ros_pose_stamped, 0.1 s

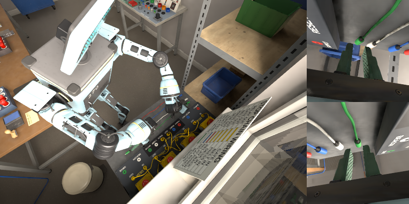R 418 -196 41, -29 -71 -64, 92 -38 0, 20. L 620 259 42, 30 70 -64, -92 40 1, 20. Base. Camera 645 -311 983, -23 44 -87, 90 44 -1
right_pose: {position: {x: 0.4181, y: -0.1958, z: 0.0407}, orientation: {x: 0.753, y: 0.504, z: -0.352, w: 0.234}}
right_gripper: {position: 0.0203}
left_pose: {position: {x: 0.6199, y: 0.2588, z: 0.0418}, orientation: {x: -0.495, y: 0.759, z: 0.234, w: 0.352}}
left_gripper: {position: 0.0196}
base: {forward: 0.0000, left: 0.0000, turn_left: 0.000}

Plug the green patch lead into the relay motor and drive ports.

right_pose: {position: {x: 0.4161, y: -0.2026, z: 0.0366}, orientation: {x: 0.759, y: 0.495, z: -0.355, w: 0.230}}
left_pose: {position: {x: 0.6196, y: 0.2671, z: 0.0367}, orientation: {x: -0.465, y: 0.778, z: 0.220, w: 0.361}}
base: {forward: 0.0001, left: 0.0000, turn_left: 0.000}
